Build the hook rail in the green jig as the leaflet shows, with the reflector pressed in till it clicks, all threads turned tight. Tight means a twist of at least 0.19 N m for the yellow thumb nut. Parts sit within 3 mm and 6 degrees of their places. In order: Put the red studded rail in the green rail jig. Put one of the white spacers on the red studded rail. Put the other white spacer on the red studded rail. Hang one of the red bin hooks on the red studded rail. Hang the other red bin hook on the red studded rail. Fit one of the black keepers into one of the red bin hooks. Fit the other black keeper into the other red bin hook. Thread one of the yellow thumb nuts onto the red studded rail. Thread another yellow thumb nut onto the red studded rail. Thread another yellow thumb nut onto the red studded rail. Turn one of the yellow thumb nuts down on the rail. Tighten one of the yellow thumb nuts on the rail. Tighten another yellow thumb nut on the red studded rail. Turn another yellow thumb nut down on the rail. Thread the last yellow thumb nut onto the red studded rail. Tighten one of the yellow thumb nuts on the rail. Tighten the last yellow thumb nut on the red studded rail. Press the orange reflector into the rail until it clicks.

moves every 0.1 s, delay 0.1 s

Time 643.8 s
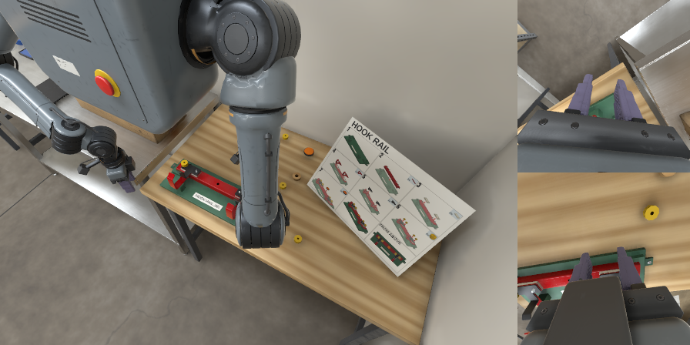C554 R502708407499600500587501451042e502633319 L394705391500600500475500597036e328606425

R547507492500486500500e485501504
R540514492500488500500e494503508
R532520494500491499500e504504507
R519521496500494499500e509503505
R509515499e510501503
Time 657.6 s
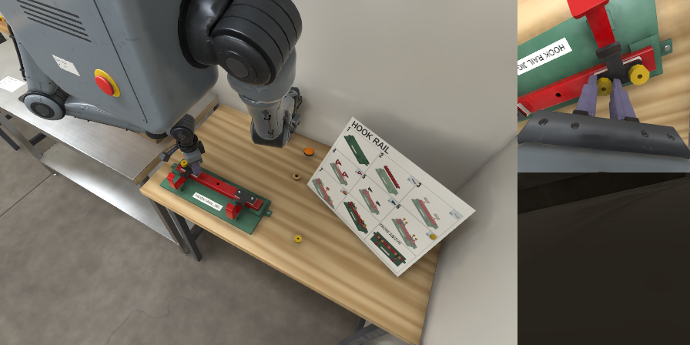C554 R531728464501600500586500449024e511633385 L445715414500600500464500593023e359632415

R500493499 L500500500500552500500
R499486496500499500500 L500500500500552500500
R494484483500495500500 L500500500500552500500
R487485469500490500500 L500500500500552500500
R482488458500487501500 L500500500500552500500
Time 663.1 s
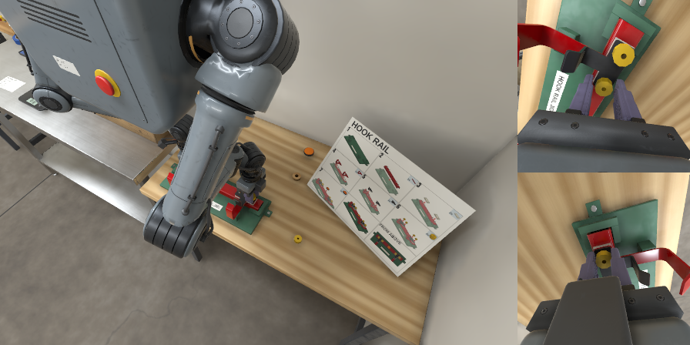C554 R496715383500600500443500418024e465621312 L445716414500600500516500599034e361632423

L500500499500448500500
L500500500501448500500
L500500500501449500500
L500500500501449500500
L499500500500449500500
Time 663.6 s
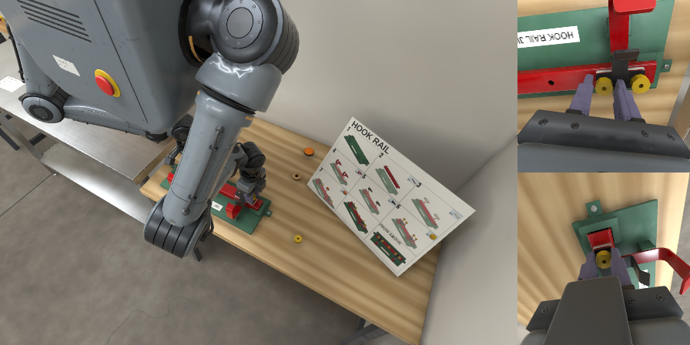C554 R496715383500600499443500418024e465621312 L445715414500600500424500565034e359632412

L500500500500449500500
L500500500501449500500
L500500501501449500500
L499500500500449500500
L500500499500449500500
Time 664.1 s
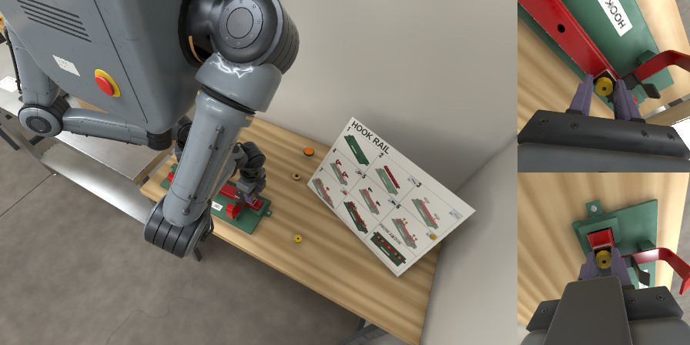C554 R496715383500600499443500418024e465621312 L445715414500600500404500471034e363632400

L500500500501448501500e517499475
L500500500500448501500
L500500501500450500500e523495467
L500501499501455500500
L500500500501462501500
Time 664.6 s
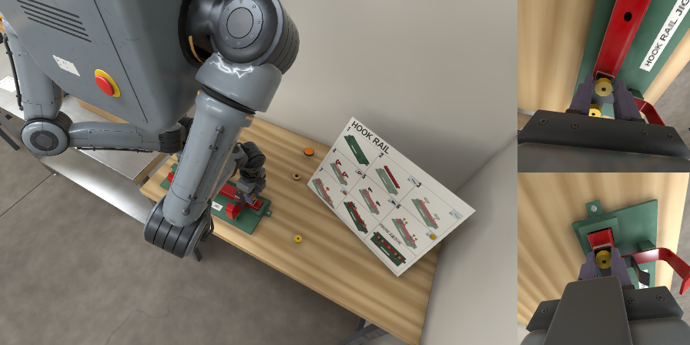C554 R496715383500600499443500418024e465621313 L445715414501600500472500404034e373630381

L500500500500478501500
hold
hold
hold
R499501500501500500510 L499500500500500500466
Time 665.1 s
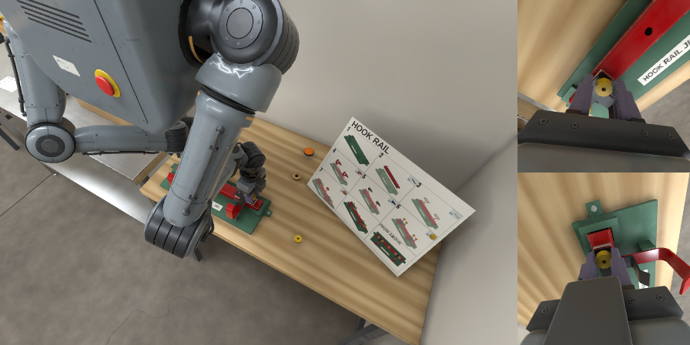C554 R496715383500600499443500418024e465621312 L445715414500600500499500400034e379628374

R499500500
hold
hold
hold
hold
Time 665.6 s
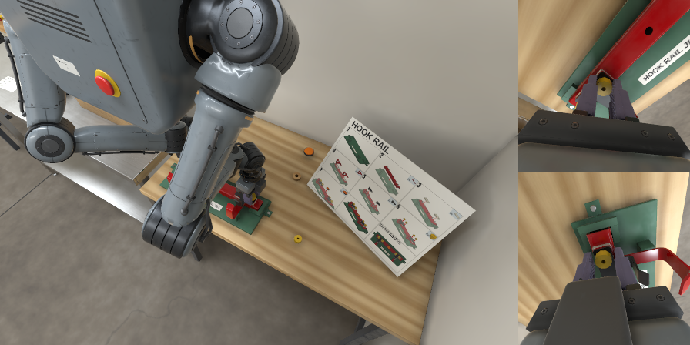C554 R496715383500600500443500418034e464620312 L445715414500600500499500400023e379628374

R500500500500497500500
R500500500500482500500
R500500501500466500500 L500500500500503500500
R501500500500456500500 L500500500500517500500
R501500501500450500500e547504482 L500500500500533499500e479507525
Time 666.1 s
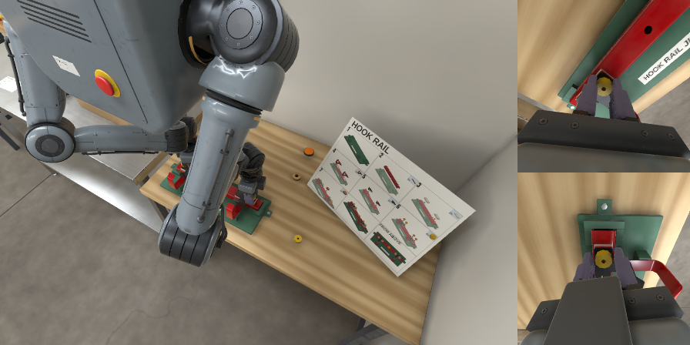C554 R496715383500600500475500403034e471622308 L445715414500600500494500400023e379628374

R500500500500447501500 L501500500500544499500
R500500500500446501500 L501500500500549500500
R499499500500447500500 L500500500500551500500
R501499501500447500500 L500500500500552499500
R500500501500447501500 L500500500500552499500
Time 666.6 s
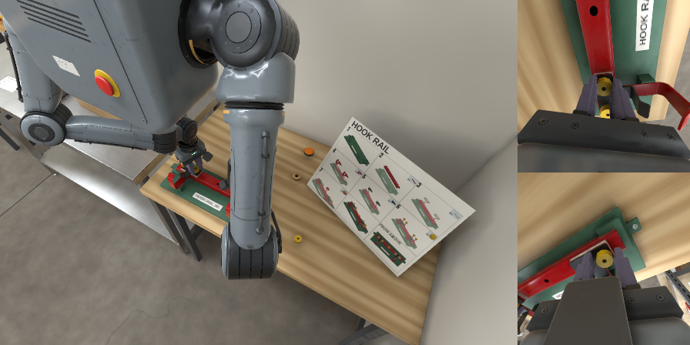C554 R496715383501600500570499429034e497623301 L445715414500600500419500442023e367632391

R499500500500447501500 L500500500500552500500
R499500500500447501500 L500500500500553500500
R501500500500448501500 L500500500500552499500
R500500500500448500500 L500500500500552499500
R499500500500447500500 L500500500500552500500
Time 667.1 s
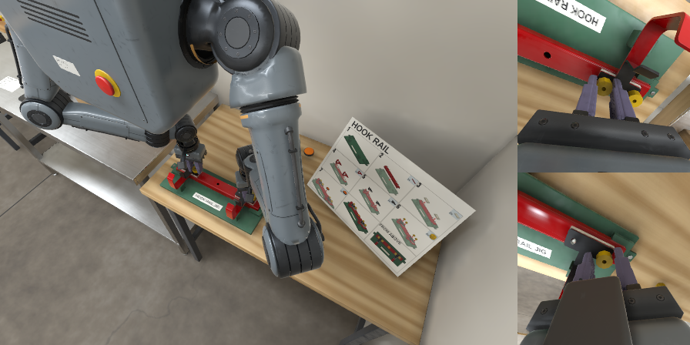C554 R496715383500600500597500524034e516623303 L445715414500600500407500538023e361632406

R500501501500447501500 L500500500500552500500
R500501500500448501500 L500500500500552500500
R500500500500448500500 L500500500500552500500
R499500500500448500500 L500500500499552500500
R499500500499447500500 L500500500499552500500e504501521
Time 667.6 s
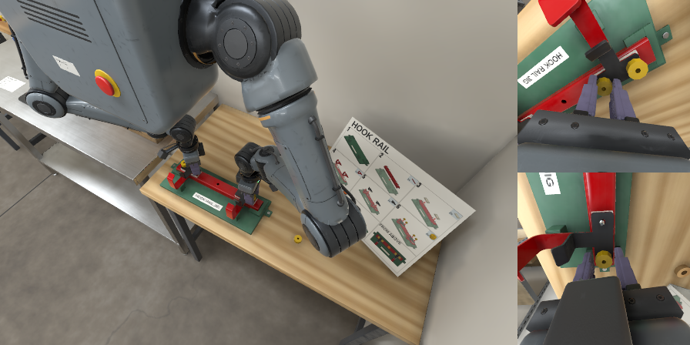C554 R496715383500600500529499596034e536623312 L445715414500600500482500598023e359632417

R500500500499447500500 L500500500500552500500
R500500501500448501500 L500500500500552500500
R500500499500448501500 L500500500500552500500
R499500500500447500500 L500500500500553500500
R499500500500447500500 L500500500500552500500
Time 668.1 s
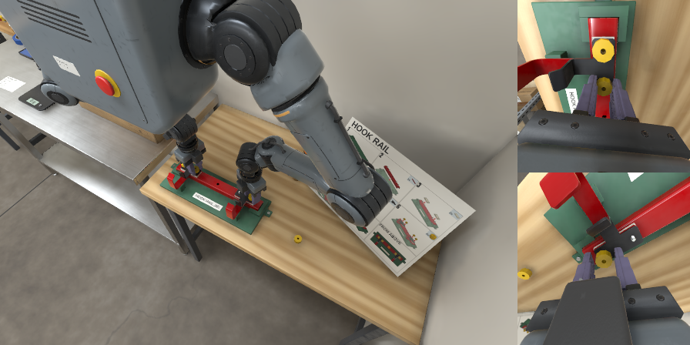C554 R496715383500600500433500574034e550621326 L445716413500600500574500567023e363632430

R499501500499447500500 L500500500500552500500
R500501500499447500500 L500500500500552500500
R500500500500447501500 L500500500500552500500
R500500500500447501500 L500500500500552500500
R500500500500447500500 L500500500500552500500
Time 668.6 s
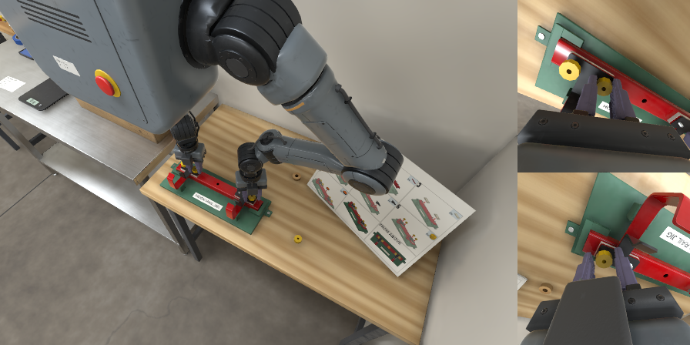C554 R497715383500600500402500480034e559617341 L445716413500600500596500474023e373631446

R499500500500448500500 L500500500500552500500e522492526
R499500500499453500500 L500500500500552500500
R499500500499461500500 L500500501500552500500
R500500500500477500500 L500500501500552500500
L500500501500552500500
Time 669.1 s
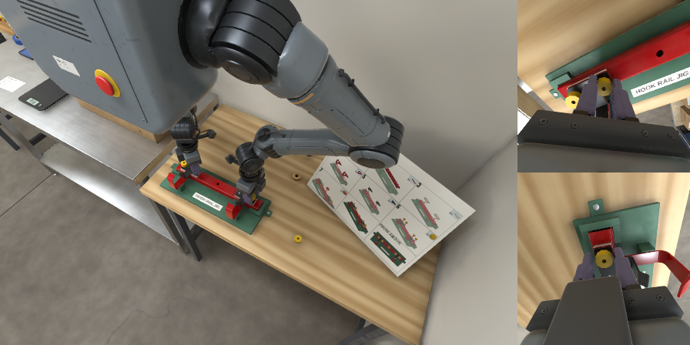C554 R496715383500600500452500412034e563614354 L445716413500600500529500404023e386626461

L500500500500552500500
L500500500500551500500
L500500500500551500500
L500500500500552500500e528486513
L500500500500552500500
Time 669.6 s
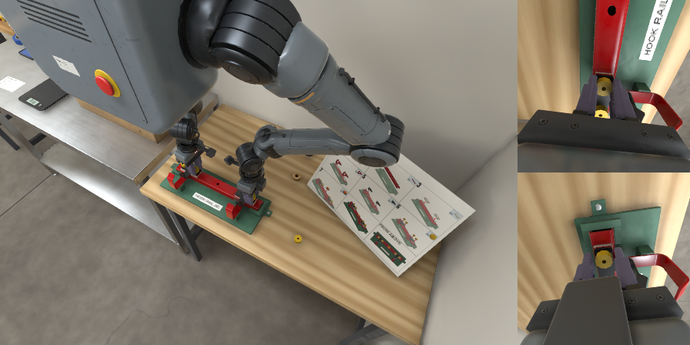C554 R496715383500600500454500411034e564614355 L445716413500600500434500425023e401618472

L500500500500551500500
L500500501500546500500
L500500501500538500500
L500500500500523500500
hold
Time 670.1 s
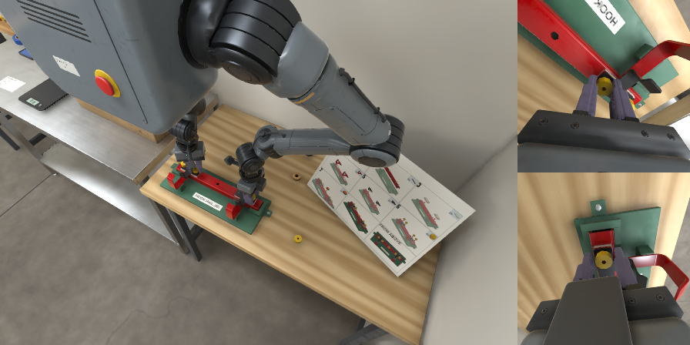C554 R496715383500600500453500412034e564614355 L445716414500600500400500499023e417610476

L500500500
hold
R500500500500500500466 L500500500500500500511
hold
hold
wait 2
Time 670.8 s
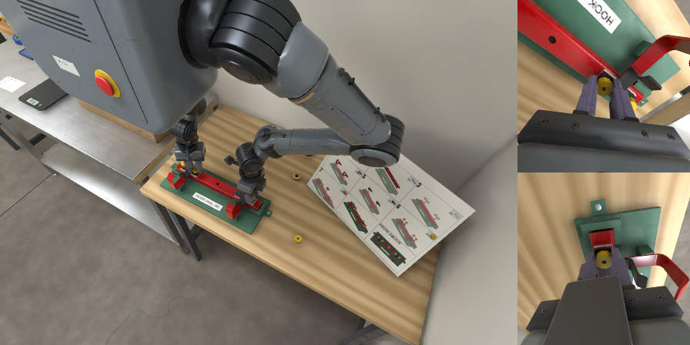C554 R496715383500600500453500412025e564614355 L445716414500600500400500502023e419609476

hold
L500500500500497500500
L500500500500483500500
R500500501500502500500 L500500500500467500500e476513496
R500500501500517500500 L500500499500456500500
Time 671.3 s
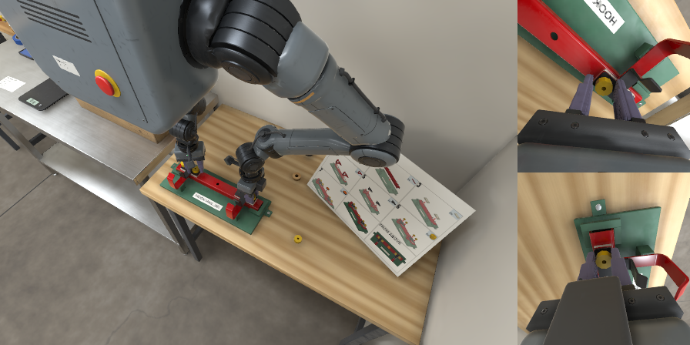C554 R496715383500600500453500412025e564614355 L445716414500600500400500490034e417610476

R500500501500534500500e495505479 L500500500500450500500
R500500500500545500500 L501500500500449500500
R499500500500550500500 L500501500500449500500
R499500500500552500500 L500500500501448500500
R499500500500553500500 L499500500501448500500
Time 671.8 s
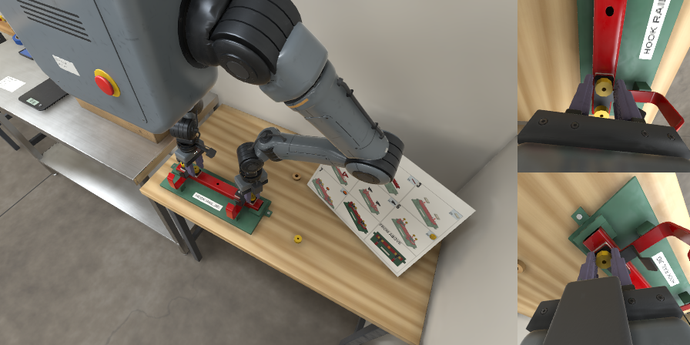C554 R496715383500600500409500458025e560616345 L445716414500600499449499414034e400619471

R500500500500553500500 L500500500500448500500
R500500500500553500500 L500500500500448500500
R500500500500554500500 L500500499501448499500e473513476
R500500500500554500500 L500500499501448500500
R500500500500553500500 L500500500500448500500
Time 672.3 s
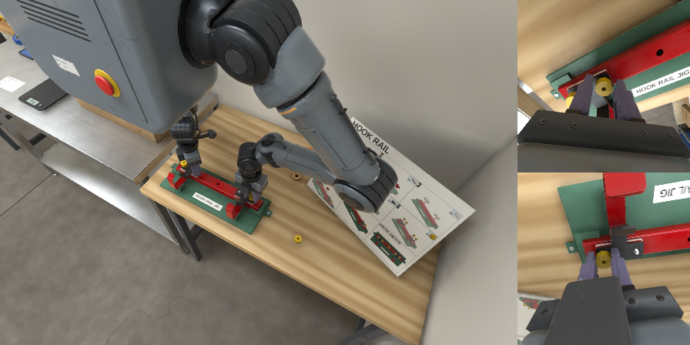C554 R496715383500600500418500557025e553620331 L445716414500600500546500411034e385626460

R500500500500553500500 L501500501500448499500
R500500500500553500500 L501500500500449500500
R500500500500553500500e473504473 L501500500501449500500
R500500500500553500500 L501500499501448500500
R500500500500553500500 L499500500500448500500
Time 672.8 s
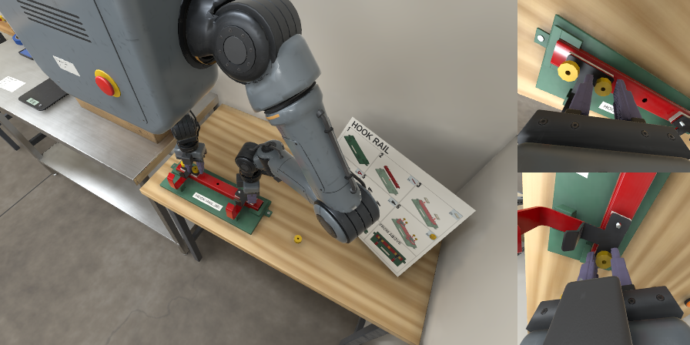C554 R496715383500600500507500600025e541622317 L445716414500600500600500491034e372631444

R500500500500553500500 L501500500500449500500
R500500500500553500500 L501500500501449500500
R500500500500553500500 L501499500501448500500
R500500500500553500500 L501499500501448499500
R500500500500552500500 L501500499501449499500
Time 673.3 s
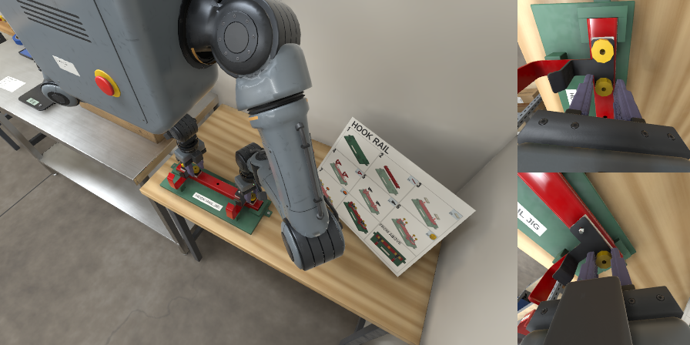C554 R496715383500600500589500545025e524623306 L445716414499600500560501580034e363632428

R499500500500552500500 L501500500500449500500
R499500500500553500500 L501499500500449500500
R499500500500553500500 L500500500501449500500
R499500501500553500500 L500500500501449500500
R499500501500553500500 L501500500500449500500
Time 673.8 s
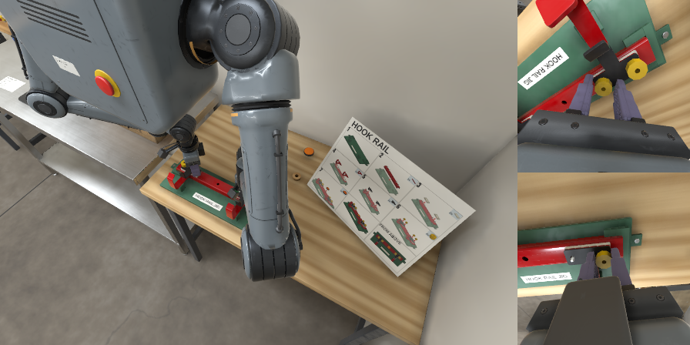C554 R497716383500600500584500447025e504623301 L445716414500600500464500593034e359632417

R499500501500553500500 L500500500500449500500
R499500501500553500500 L500500500501448500500
R499500501500553500500 L500500500501448500500
R499500501500552500500 L501500500501449500500
R499500501500547500500 L500500499501449500500
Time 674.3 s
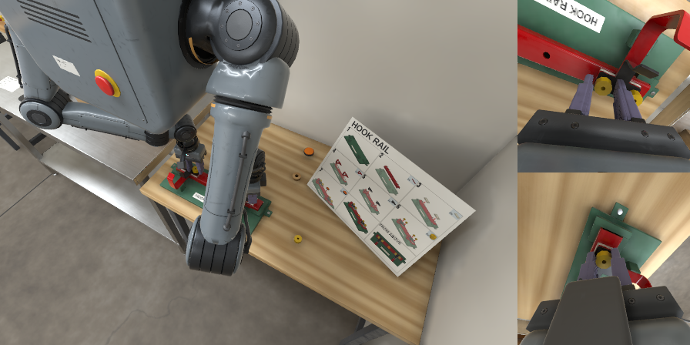C554 R497716383500600500497500400025e480622305 L445716414500600500402500519034e361632405

R499500501500539500500 L500500500500449500500
R499500501500522500500 L500500500500449500500
L501500499501449500500
R499500501500500500500 L501500499501448500500e520497471
L500500500500449501500
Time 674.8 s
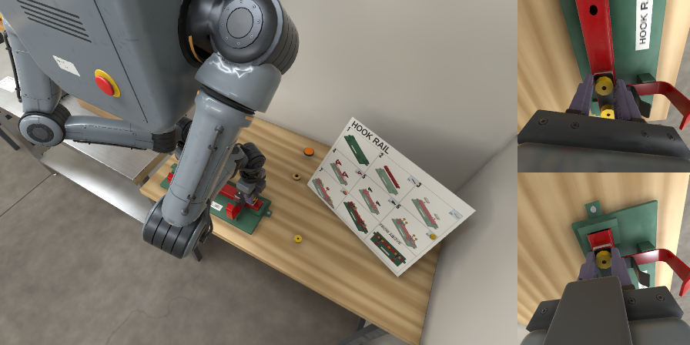C554 R497716383500600500443500418025e465620312 L445716414501600500431500428034e368631389

L500500501500454501500
L500501499500462500500
L499501500501478500500
hold
hold
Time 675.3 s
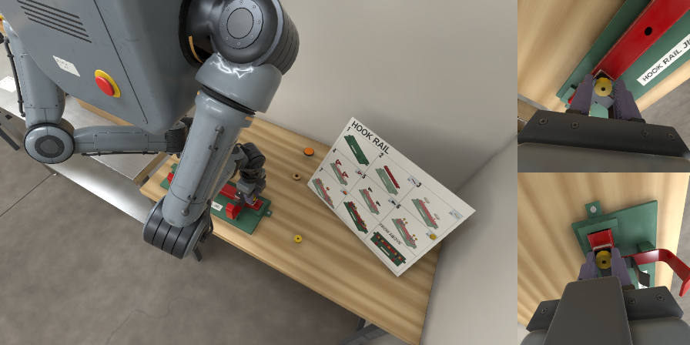C554 R497716383500600500443500418025e465620312 L445716413500600500500500400034e380628373

hold
R499500501500500501510 L500500500500500500466
R499500501500500501509
R499500501500500500500
hold
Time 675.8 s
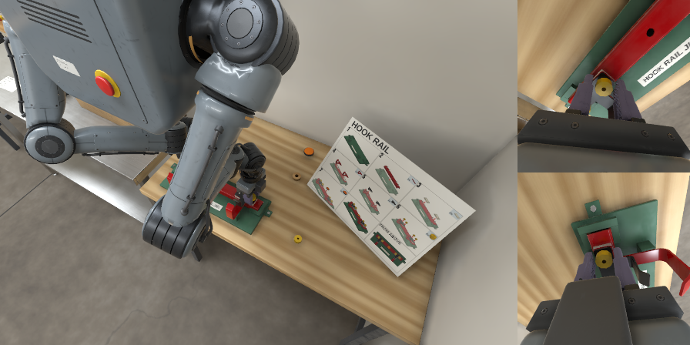C554 R496716383500600500443500418035e464620312 L445716414500600500501500400034e380628373

hold
hold
R500500501500497500500
R500500501500483500500
R500500500500467500500e533504483 L500500500500503500500
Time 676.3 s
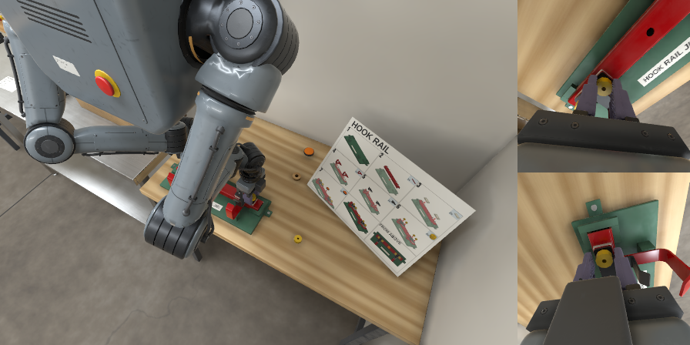C554 R496716383500600500448500415034e465621312 L445716414500600500501500400023e380628373

R501500500500455500500 L500500500500517500500e487505516
R501500500500449500500 L500500500500533500500
R500500500500448501500 L500500500500544500500
R500499500500447501500 L500500500500550500500
R499499501500447501500 L500500500500552500500e477506538
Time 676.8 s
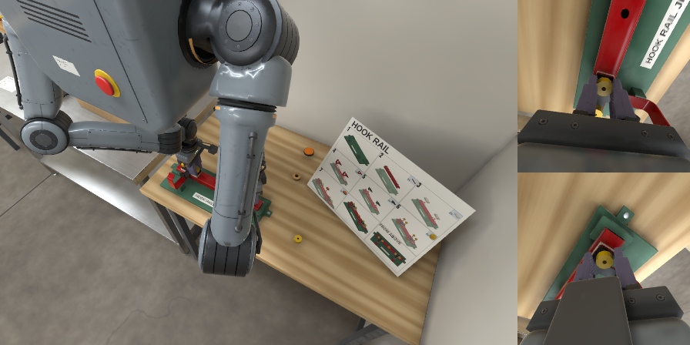C554 R496716383500600500536499407034e488623303 L445716414500600500449500414023e372630383

R500500500500447501500 L500500500500552500500
R500500500500448501500 L500500500500552500500
R500500500500448500500 L500500500500553500500
R500500501501448500500 L500500500500552500500
R500500500500447501500 L500500500500552500500
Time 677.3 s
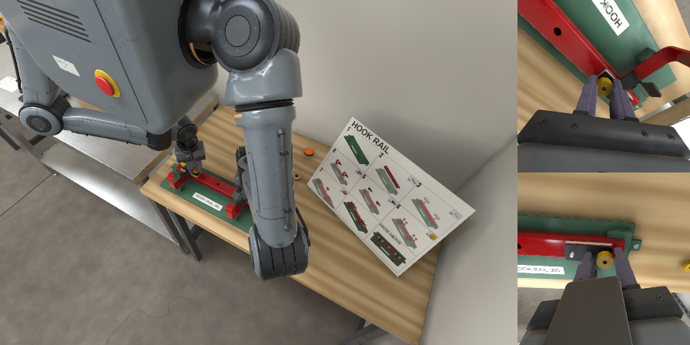C554 R496716383501600500598499483034e510623302 L445716414500600500400500497023e362632401

R499500500499447501500 L500500500500553500500
R499500500500448501500 L500500500500553500500
R500500500500448501500 L500500500500552500500
R500500500500447500500 L500500500500552500500
R500500501500447500500 L500500500500552500500
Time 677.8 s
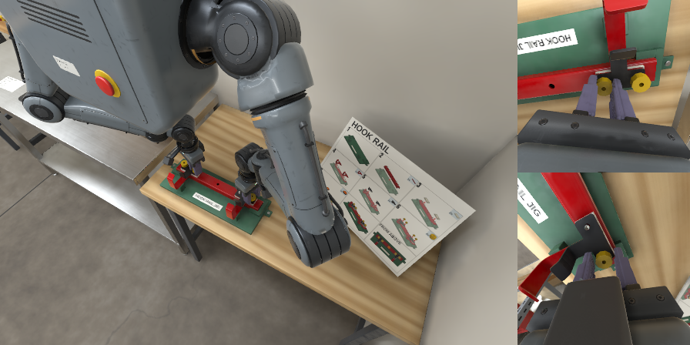C554 R496715383500600500565500576034e528623308 L445716413500600500445500583023e359632413

R500501500500448501500 L500500501500552500500
R499501500500448501500 L500500501500552500500
R499500500499448500500 L500500501500552500500
R499500500499448500500 L500500501500552500500e508500526
R500500500500447501500 L500500501500553500500
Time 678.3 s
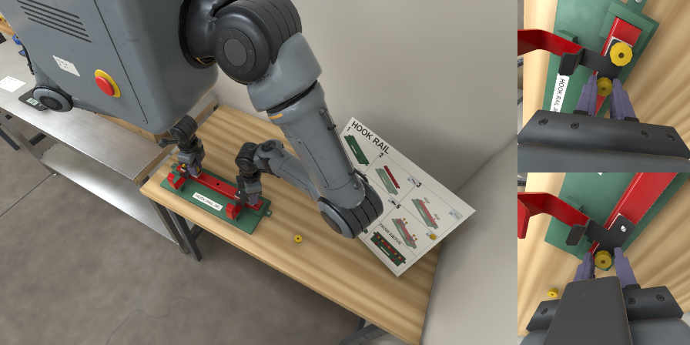C554 R496716383500600500469500595034e545622321 L445716413500600500541500591023e361632424

R500500500500447501500 L500500501500553500500
R500500500500447500500 L500500501500552500500
R499500501500447500500 L500500501500552500500
R500500501500448500500 L500500501500552500500
R500500500500448500500 L500500501500552500500
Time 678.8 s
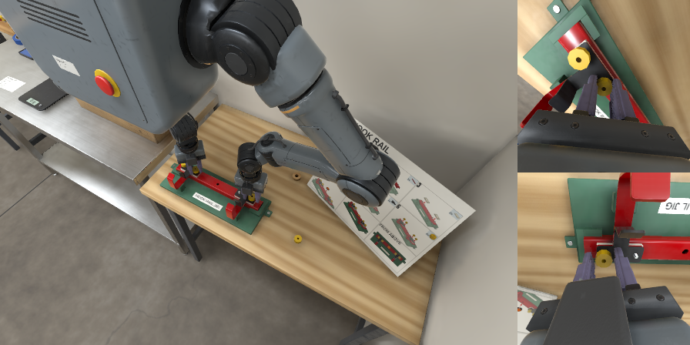C554 R496715383500600500402500522034e556619335 L445716413500600500599500514023e368632439

R500500500500447500500 L500500501500552500500
R499500500499447501500 L501500501500553500500
R499500500499447501500 L501500501500553500500
R500500500500447500500 L501500501500552500500
R500500500500448500500 L501500500500552500500
